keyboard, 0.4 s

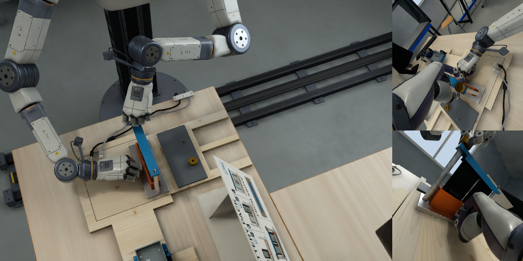R -153 1302 588, 66 75 7, 75 -66 9, 0, tips 21 44 80, 17 48 124, 6 44 74, -10 40 66, -23 39 60. L -154 1143 682, 0 100 0, 23 0 97, 3, tips 1 -35 124, 30 -62 125, 7 -44 70, -10 -42 62, -21 -41 56. Camera 1340, 2 87 49, 100 -2 0

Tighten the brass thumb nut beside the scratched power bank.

L> z13 thumb 15 9 0 index -14 -9 0
